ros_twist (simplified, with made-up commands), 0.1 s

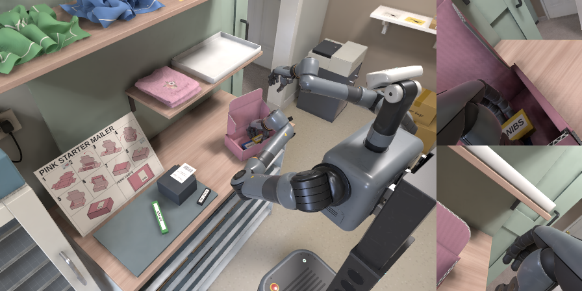R 631 -230 1096, 24 0 -97, 97 -6 24, 31, tips 17 23 124, 26 70 125, 6 70 125, -15 70 121. L 572 -93 891, 1 2 -100, -100 7 -1, 32, tips 17 -21 123, 26 -70 125, 6 -70 124, -15 -69 121. Base. Camera -167 750 1933, 55 -44 -71, -62 -78 0

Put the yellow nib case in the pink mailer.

right_twist: {linear: {x: 0.000, y: 0.000, z: 0.000}, angular: {x: 0.00, y: 0.00, z: 0.00}}
right_gripper: {position: 0.031}
right_thumb: {thumb_x: 0.000, thumb_y: 0.000, thumb_z: 0.000}
right_index: {index_x: 0.000, index_y: 0.000, index_z: 0.000}
right_middle: {middle_x: 0.000, middle_y: 0.000, middle_z: 0.000}
right_ring: {ring_x: 0.000, ring_y: 0.000, ring_z: 0.000}
left_twist: {linear: {x: 0.000, y: 0.000, z: 0.000}, angular: {x: 0.00, y: 0.00, z: 0.00}}
left_gripper: {position: 0.020}
left_thumb: {thumb_x: -0.013, thumb_y: 0.068, thumb_z: 0.022}
left_index: {index_x: 0.010, index_y: -0.031, index_z: 0.010}
left_middle: {middle_x: 0.000, middle_y: -0.016, middle_z: 0.010}
left_ring: {ring_x: 0.000, ring_y: 0.000, ring_z: 0.000}
cmd_vel: {linear: {x: 0.000, y: 0.000}, angular: {z: 0.00}}
